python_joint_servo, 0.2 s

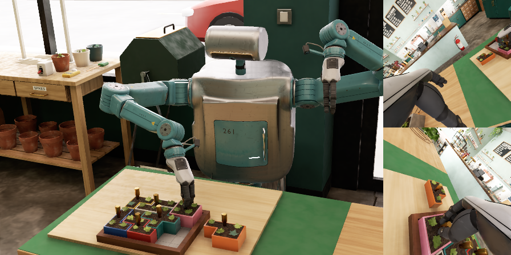R joints 117 38 -110 105 67 -50 49, 584 -117 88, 5 -3 -100, 88 48 3, 7, tips 16 34 124, 24 54 125, 8 58 126. L joints 137 71 -67 125 101 -107 56, 383 299 344, 1 0 -100, -100 -1 -1, 96, tips 15 12 123, 21 -106 124, 4 -106 125. Torso joints 209. Base. Camera 1916 227 861, -91 -21 -36, -21 98 -6
right.servo_j([2.046, 0.669, -1.916, 1.836, 1.178, -0.866, 0.857])
right.gripper.move(0.007)
right.move_thumb(0.016, 0.034, 0.124)
right.move_index(0.024, 0.054, 0.125)
right.move_middle(0.008, 0.058, 0.126)
left.servo_j([2.390, 1.236, -1.165, 2.183, 1.765, -1.873, 0.982])
left.gripper.move(0.096)
left.move_thumb(0.015, 0.012, 0.123)
left.move_index(0.021, -0.106, 0.124)
left.move_middle(0.004, -0.106, 0.125)
torso.move(0.209)
base.move(0.000, 0.000, 0.000)

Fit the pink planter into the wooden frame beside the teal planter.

right.servo_j([2.037, 0.668, -1.917, 1.840, 1.163, -0.863, 0.866])
right.gripper.move(0.000)
right.move_thumb(0.016, 0.053, 0.118)
right.move_index(0.023, 0.050, 0.123)
right.move_middle(0.006, 0.044, 0.118)
